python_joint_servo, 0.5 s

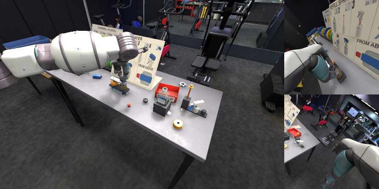R joints 80 105 -16 126 -79 80 -148, 481 -459 1270, 0 1 -100, 100 -1 0, 119, tips 21 -14 152, 30 130 154, 6 130 155. L joints 114 50 -86 106 51 -102 106, 776 289 964, 1 0 -100, -59 -81 -1, 10, tips 22 -37 153, 24 -78 155, 9 -56 79. Torso joints 413. Base. Head 15 42. Camera 227 21 1371, 72 19 -67, 26 -97 0
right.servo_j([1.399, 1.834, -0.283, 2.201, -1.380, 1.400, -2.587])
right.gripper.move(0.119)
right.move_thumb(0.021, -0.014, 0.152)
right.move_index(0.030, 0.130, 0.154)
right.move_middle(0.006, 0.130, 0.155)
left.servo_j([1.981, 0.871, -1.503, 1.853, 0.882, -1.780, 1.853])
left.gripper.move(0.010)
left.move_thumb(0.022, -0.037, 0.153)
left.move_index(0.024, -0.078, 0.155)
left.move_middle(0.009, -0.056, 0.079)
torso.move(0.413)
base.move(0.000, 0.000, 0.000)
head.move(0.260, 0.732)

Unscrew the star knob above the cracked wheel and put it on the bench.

right.servo_j([1.398, 1.833, -0.284, 2.205, -1.382, 1.399, -2.583])
left.servo_j([1.974, 0.967, -1.506, 1.915, 0.860, -1.525, 1.511])
left.gripper.move(0.011)
left.move_thumb(0.022, -0.036, 0.153)
left.move_index(0.024, -0.080, 0.155)
torso.move(0.415)
head.move(0.261, 0.732)
